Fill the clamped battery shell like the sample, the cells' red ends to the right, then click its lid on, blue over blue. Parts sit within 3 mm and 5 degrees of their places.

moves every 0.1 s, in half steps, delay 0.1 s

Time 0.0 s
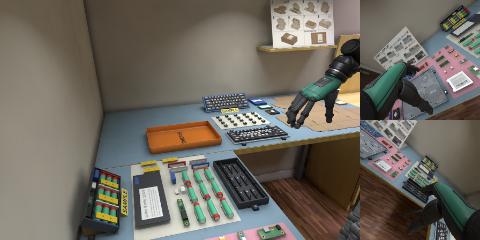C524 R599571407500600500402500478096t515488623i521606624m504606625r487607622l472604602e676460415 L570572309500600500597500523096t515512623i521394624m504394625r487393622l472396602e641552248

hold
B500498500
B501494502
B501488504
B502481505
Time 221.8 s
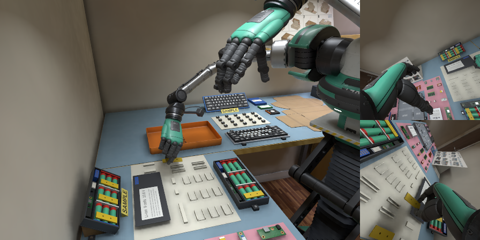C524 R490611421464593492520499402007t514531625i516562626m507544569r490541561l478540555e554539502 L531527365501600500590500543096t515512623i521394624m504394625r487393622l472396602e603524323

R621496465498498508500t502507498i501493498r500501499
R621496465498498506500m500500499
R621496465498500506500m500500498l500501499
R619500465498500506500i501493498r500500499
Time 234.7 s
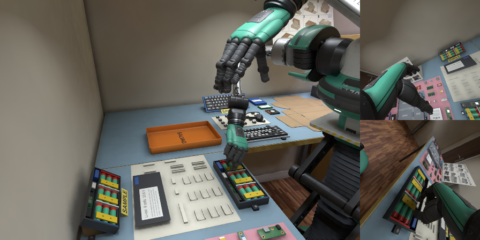C524 R542617422464593494517501401014t515527624i515567625m506544570r490541563l478539559e571536522 L531527365500600500590500543096t515512623i521394624m504394625r487393622l472396602e603524323

Rm500500502r500500502
Rm500500502
R500498500m500500502r500499501
hold
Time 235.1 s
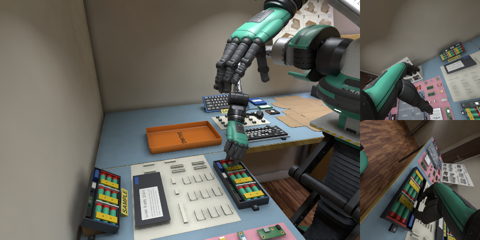C524 R542614422464593495517501401014t515527624i515567625m507544572r490541565l478539559e572535523 L531527365500600500590500543096t515512623i521394624m504394625r487393622l472396602e603524323

Rm500500502
hold
Rt500496501i501506502m499500505
Rt500484502i501516502m499504521
Rt500471501i504526501m498526543
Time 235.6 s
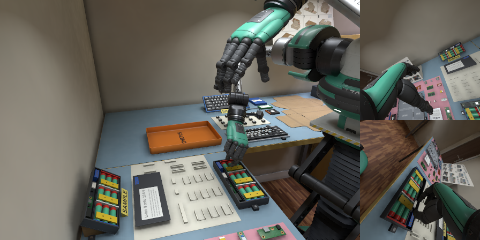C524 R542614422464593495517501401015t515526625i515569626m506544575r490540566l478539559e572535523 L531527365500600500590500543096t515512623i521394624m504394625r487393622l472396602e603524323

Rt500468498i507530498m498551545
Rt500476496i506520498m501552527
Ri505511497m503538507
Rm502518500
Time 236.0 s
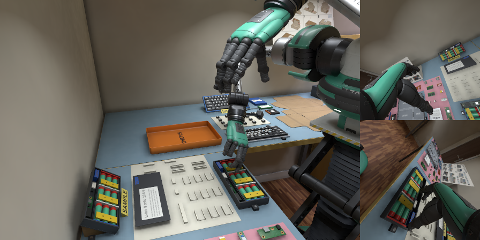C524 R542614422464593495517501401087t515492624i521602626m504588626r490540566l478539559e572535523 L531527365500600500590500543096t515512623i521394624m504394625r487393622l472396602e603524323

hold
hold
Ri500501500
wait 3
R493500496501504498500
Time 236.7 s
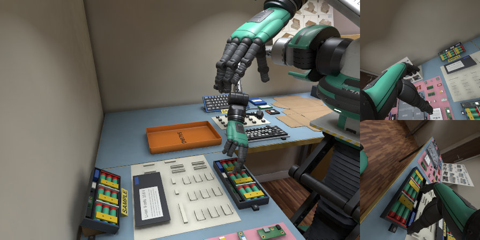C524 R542614422464593495517501401096t515487623i524606624m506606626r490540566l478539559e572535523 L531527365500600500590500543096t515512623i521394624m504394625r487393622l472396602e603524323

R482500490501510496500
R456502479502526492500e465500471
R431502467503544490500
R407500456502558486500
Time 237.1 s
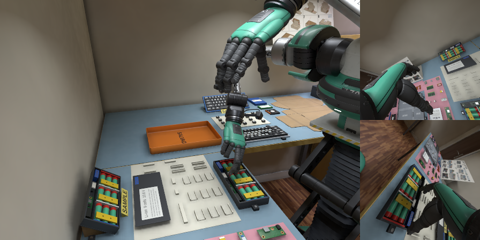C524 R538615420467594498508501400096t515487623i524606624m506606626r490540566l478539559e569536520 L531527365500600500590500543096t515512623i521394624m504394625r487393622l472396602e603524323

R396502450499566483500
R388500448497570482500
R388502448494572484500
R388500450492572485500e453516413
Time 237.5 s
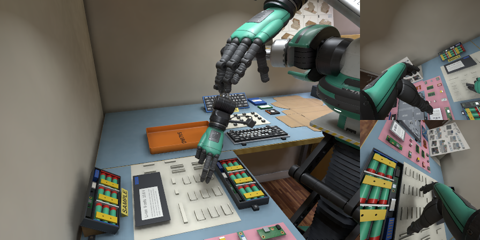C524 R518615411480597511466503406096t515487623i524606624m506606626r490540566l478539559e557539506 L531527365500600500590500543096t515512623i521394624m504394625r487393622l472396602e603524323

R390502450491572487500e458514408
R387502452489570486500e466516404
R391504453489570488500e473520400
R399508460488564490500e480520404
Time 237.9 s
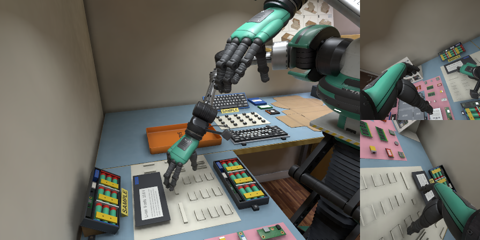C524 R496616401496599511425504434096t515487623i524606624m506606626r490540566l478539559e548542488 L531527365500600500590500543096t515512623i521394624m504394625r487393622l472396602e603524324

R415512464489556495500e489522411
R440516476490540497500e497518434
R468518488494522498500
R487516496
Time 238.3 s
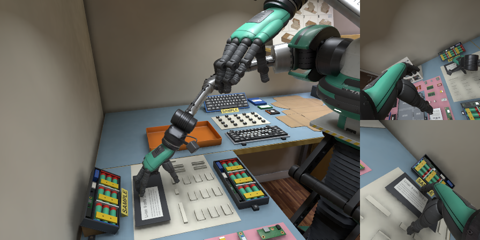C524 R479618394505600503406506467096t515487623i524606624m506606626r490540566l478539559e545546470 L531527365500600500590500543096t515512623i521394624m504394625r487393622l472396602e603524323

R496510499499502502500
hold
R502502501
hold
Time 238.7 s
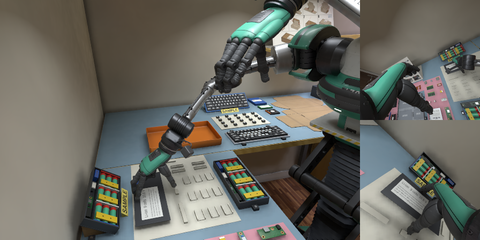C524 R477620393505600502405505470096t515487623i524606624m506606626r490540566l478539559e545547467 L531527365500600500590500543096t515512623i521394624m504394625r487393622l472396602e603524323

hold
hold
Rt502511502i498508496m498511498
Rt503517502i500511495m498518495
Rt503515501i500511495m498516495
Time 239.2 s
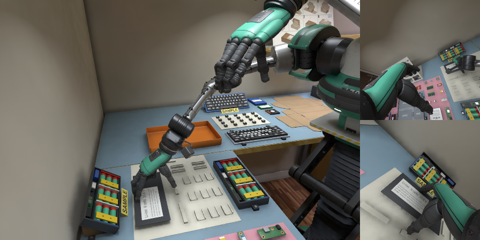C524 R477620394504600502405505470096t515490623i523608623m506609625r490540566l478539559e545547468 L531527365500600500590500543096t515512623i521394624m504394625r487393622l472396602e603524323

Ri502512493m499512496
Ri501510494m500508498
hold
Ri500507495m500502499
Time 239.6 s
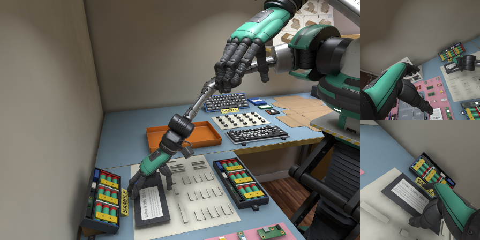C524 R477620394504600502405505470096t518505625i524622616m504628620r490540566l478539559e545547468 L531527365500600500590500543096t515512623i521394624m504394625r487393622l472396602e603524323

Ri501506495
Ri501506495
Ri501506495
Ri500506495
Ri500506495
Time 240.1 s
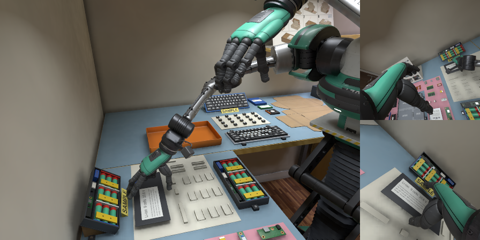C524 R477620394504600502405505470096t518505624i525629611m504630619r490540566l478539559e545547468 L531527365500600500590500543096t515512623i521394624m504394625r487393622l472396602e603524323

Ri500506495
R499500502i500502498
R499502504500496500500i500502498
R498508506498494499500i500502498
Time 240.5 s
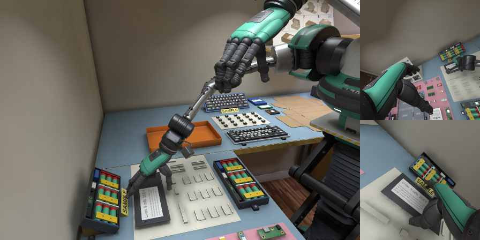C524 R477620394504600502405505470096t518505624i524633608m504630619r490540566l478539559e545547468 L531527365500600500590500543096t515512623i521394624m504394625r487393622l472396602e603524323

R499518504i500501499
R499524504
R502520501
R500512500
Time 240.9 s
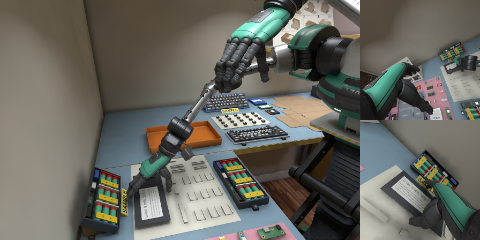C524 R477624395505600501406505467096t518505624i525634607m504630619r490540566l478539559e546549468 L531527365500600500590500543096t515512623i521394624m504394625r487393622l472396602e603524323

hold
hold
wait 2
Rt501510501m500494503
Rt499505501
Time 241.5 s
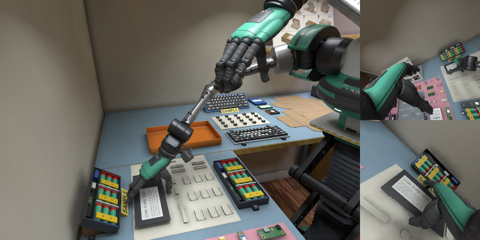C524 R477625394505600501406505467096t518505625i525634607m504630619r490540566l478539559e546549467 L531527365500600500590500543096t515512623i521394624m504394625r487393622l472396602e603524323

Rt499505501m499494503
Rt500505501m499494502
Rt501506501m499494503
Rt501507500m500494502
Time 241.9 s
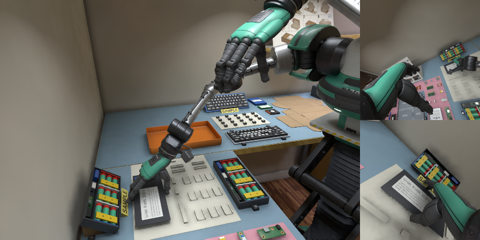C524 R477625394505600501406505467096t518513626i525634607m503622623r490540566l478539559e546549467 L531527365500600500590500543096t515512623i521394624m504394625r487393622l472396602e603524323

Rt501508500m500494502
Rt500510500
hold
Rt499511499
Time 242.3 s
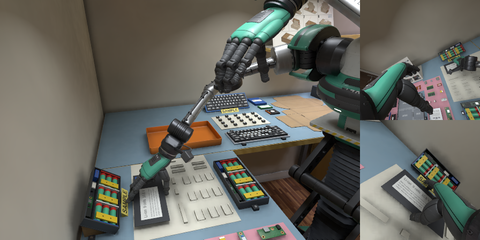C524 R477625394505600501406505467096t519515627i525634607m503622623r490540566l478539559e546549467 L531527365500600500590500543096t515512623i521394624m504394625r487393622l472396602e603524323

Rt499512499
Rt498512499
hold
R502494501
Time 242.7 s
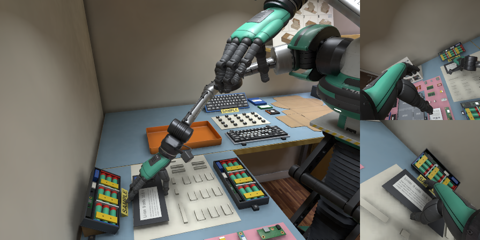C524 R477625394505600501406505467096t518517627i525634607m502624622r490540566l478539559e546549467 L531527365500600500590500543096t515512623i521394624m504394625r487393622l472396602e603524323

R502486501
R502474501
R502464501
R514464502
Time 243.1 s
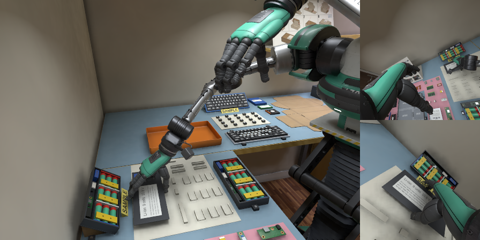C524 R477621394505600501406505467096t517517626i525634607m502624622r490540566l478539559e546548469 L531527365500600500590500543096t515512623i521394624m504394625r487393622l472396602e603524323

R533476508
R561488514
R587494522e506488562
R607496526e510488565
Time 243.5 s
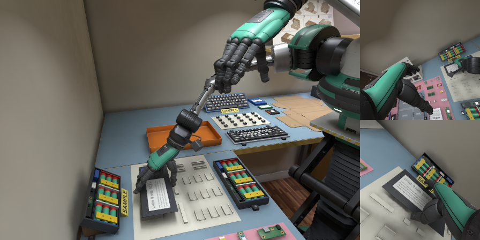C524 R488618397504600501406504468096t517517626i525634607m502624622r490540566l478539559e546546478 L531527365501600500590500543096t515512623i521394624m504394625r487393622l472396602e603524323

R613494525e513492562
R616496524e516498557
R615496526e516498551
R615496526e517498542
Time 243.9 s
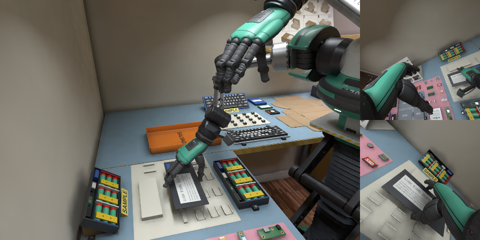C524 R508617401504600501405504468096t517517626i525634607m502624622r490540566l478539559e549545488 L531527365500600500590500543096t515512623i521394624m504394625r487393622l472396602e603524323

R615496526502498499500e516502536
R617496527e516504532
R617498527e515506527
R612500525e513508520
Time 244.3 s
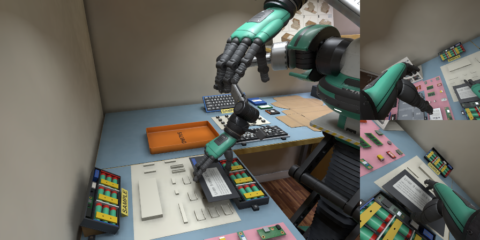C524 R531616406504600502406504467096t517517626i525634607m502624622r490540566l478539559e552545496 L531527365500600500590500543096t515512623i521394624m504394625r487393622l472396602e603524323

R602502522e509510511
R580506518
R551508511
R525508506
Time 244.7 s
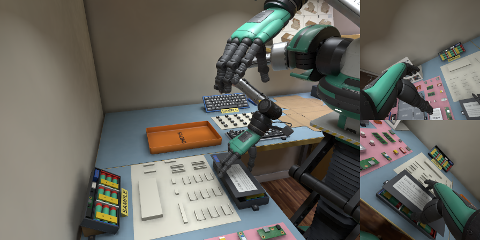C524 R550616410504600502406504467096t517517626i525634607m502624622r490540566l478539559e554547499 L531527365500600500590500543096t515512623i521394624m504394625r487393622l472396602e603524323

hold
hold
hold
hold
hold
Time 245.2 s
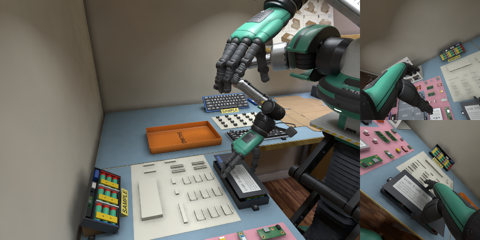C524 R552617410504600502406505467096t517517626i525634607m502624622r490540566l478539559e555548499 L531527365500600500590500543096t515512623i521394624m504394625r487393622l472396602e603524323

R500500500
R500504500
R500508500
R500510500
R500510500
